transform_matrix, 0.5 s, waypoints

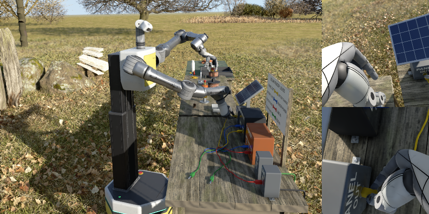R 689 207 61, 44 69 -58, 15 -69 -71, 2, tips 16 37 134, 17 63 136, 7 48 68, -11 46 60. L 498 339 373, 13 -21 -97, -85 -53 0, 17, tips 15 -27 134, 16 -74 135, 7 -47 80, -11 -44 71. Base. Camera 969 -2015 812, -34 89 -29, 94 35 -2
right matrix: 0.887 0.151 0.437 0.689 -0.221 -0.692 0.687 0.207 0.406 -0.706 -0.581 0.061; gripper: 0.002; thumb: 0.016 0.037 0.134; index: 0.017 0.063 0.136; middle: 0.007 0.048 0.068; ring: -0.011 0.046 0.060
left matrix: 0.518 -0.845 0.131 0.498 -0.819 -0.534 -0.208 0.339 0.246 0.000 -0.969 0.373; gripper: 0.017; thumb: 0.015 -0.027 0.134; index: 0.016 -0.074 0.135; middle: 0.007 -0.047 0.080; ring: -0.011 -0.044 0.071
base: 0.000 0.000 0.000

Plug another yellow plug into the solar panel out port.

right matrix: 0.887 0.150 0.437 0.690 -0.221 -0.693 0.687 0.207 0.406 -0.706 -0.581 0.061; gripper: 0.019; thumb: 0.014 0.026 0.134; index: 0.016 0.076 0.135; middle: 0.007 0.047 0.076; ring: -0.011 0.043 0.070
left matrix: 0.518 -0.845 0.130 0.498 -0.820 -0.534 -0.207 0.339 0.245 0.000 -0.970 0.373; thumb: 0.015 -0.028 0.135; index: 0.016 -0.074 0.134
